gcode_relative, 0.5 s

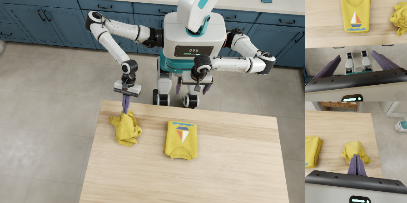R 459 -369 170, 54 -15 -83, -27 -96 0, 2. L 372 -21 237, 0 0 -100, 0 -100 0, 128. Base. Camera 831 -217 1155, -40 0 -92, -1 100 0

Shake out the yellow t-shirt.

T1 G91 G1 X13.2 Y2.2 Z86.3 A-1.1 B-6.4 C4.7 S0.0
